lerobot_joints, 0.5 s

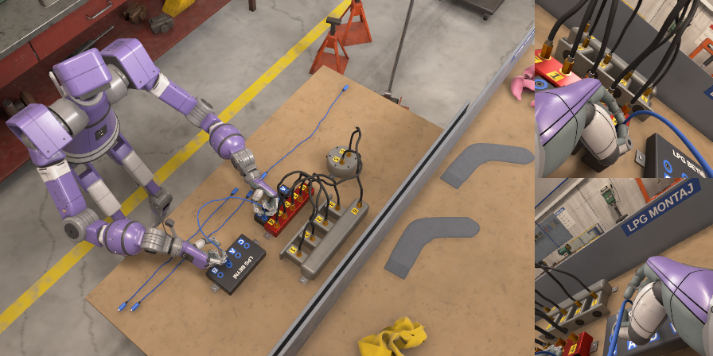R joints 59 20 -27 83 43 -37 64, 678 -50 125, 31 86 -40, 94 -34 0, 9, tips 18 30 106, 18 64 108, 6 43 74, -10 40 66. L joints 54 26 -25 80 38 -30 76, 684 145 61, 46 -79 -40, -83 -54 11, 0, tips 18 -39 104, 20 -53 106, 7 -45 63, -10 -42 56. Torso joints 443. Base. Camera 1274 -490 1639, -36 41 -84, 77 64 -3
{"right_j1.pos": 59.5, "right_j2.pos": 19.6, "right_j3.pos": -26.5, "right_j4.pos": 83.4, "right_j5.pos": 43.0, "right_j6.pos": -36.9, "right_j7.pos": 63.8, "right_grip.pos": 10, "right_thumb_x.pos": 17.6, "right_thumb_y.pos": 29.7, "right_thumb_z.pos": 106.4, "right_index_x.pos": 17.9, "right_index_y.pos": 64.3, "right_index_z.pos": 108.0, "right_middle_x.pos": 6.0, "right_middle_y.pos": 43.3, "right_middle_z.pos": 73.7, "right_ring_x.pos": -10.0, "right_ring_y.pos": 40.3, "right_ring_z.pos": 66.3, "left_j1.pos": 53.9, "left_j2.pos": 25.9, "left_j3.pos": -25.0, "left_j4.pos": 79.5, "left_j5.pos": 38.0, "left_j6.pos": -30.4, "left_j7.pos": 76.3, "left_grip.pos": 0, "left_thumb_x.pos": 17.9, "left_thumb_y.pos": -38.6, "left_thumb_z.pos": 104.4, "left_index_x.pos": 19.5, "left_index_y.pos": -53.0, "left_index_z.pos": 106.1, "left_middle_x.pos": 6.6, "left_middle_y.pos": -44.5, "left_middle_z.pos": 63.1, "left_ring_x.pos": -9.9, "left_ring_y.pos": -42.3, "left_ring_z.pos": 55.7, "t1.pos": 442.9, "forward.pos": 0.0, "left.pos": 0.0, "turn_left.pos": 0.0}

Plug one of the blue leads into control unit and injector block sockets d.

{"right_j1.pos": 59.5, "right_j2.pos": 19.5, "right_j3.pos": -26.5, "right_j4.pos": 83.4, "right_j5.pos": 43.0, "right_j6.pos": -36.8, "right_j7.pos": 63.8, "right_grip.pos": 10, "right_thumb_x.pos": 17.8, "right_thumb_y.pos": 29.8, "right_thumb_z.pos": 105.9, "right_index_x.pos": 18.1, "right_index_y.pos": 64.8, "right_index_z.pos": 107.3, "right_middle_x.pos": 6.0, "right_middle_y.pos": 43.3, "right_middle_z.pos": 73.9, "right_ring_x.pos": -10.0, "right_ring_y.pos": 40.3, "right_ring_z.pos": 66.4, "left_j1.pos": 54.2, "left_j2.pos": 26.5, "left_j3.pos": -25.9, "left_j4.pos": 79.5, "left_j5.pos": 37.9, "left_j6.pos": -30.8, "left_j7.pos": 77.4, "left_grip.pos": 0, "left_thumb_x.pos": 20.9, "left_thumb_y.pos": -58.6, "left_thumb_z.pos": 92.5, "left_index_x.pos": 23.5, "left_index_y.pos": -34.4, "left_index_z.pos": 93.1, "left_middle_x.pos": 6.6, "left_middle_y.pos": -44.6, "left_middle_z.pos": 63.1, "left_ring_x.pos": -9.9, "left_ring_y.pos": -42.4, "left_ring_z.pos": 55.6, "t1.pos": 443.3, "forward.pos": 0.1, "left.pos": 0.1, "turn_left.pos": 0.0}
